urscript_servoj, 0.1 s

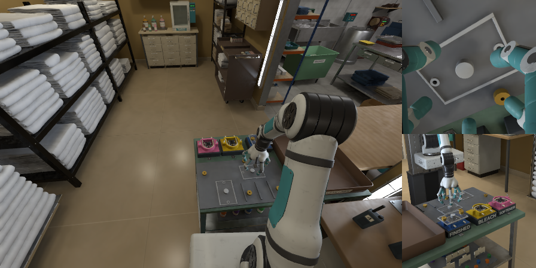R joints 15 31 112 0 37 -26, 537 -128 925, 0 0 -100, 98 19 0, 90, tips 0 -58 147, 46 -15 147, 30 41 147, -29 40 147, -50 -16 147. Torso joints 723. Base. Camera 24 184 1674, 72 -2 -70, -2 -100 0
servoj([0.2644, 0.5384, 1.9469, 0.0026, 0.6511, -0.4603])
rq_move(110)
set_thumb([0.000, -0.058, 0.147])
set_index([0.046, -0.015, 0.147])
set_middle([0.030, 0.041, 0.147])
set_ring([-0.029, 0.040, 0.147])
set_little([-0.050, -0.016, 0.147])
set_torso([0.723])
set_base([0.000, 0.000, 0.0000])

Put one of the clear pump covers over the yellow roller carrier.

servoj([0.2770, 0.5474, 1.9663, -0.0013, 0.6264, -0.4694])
rq_move(141)
set_thumb([0.000, -0.049, 0.147])
set_index([0.035, -0.011, 0.147])
set_middle([0.023, 0.032, 0.147])
set_ring([-0.022, 0.030, 0.147])
set_little([-0.039, -0.012, 0.147])
set_base([0.000, 0.000, 0.0002])
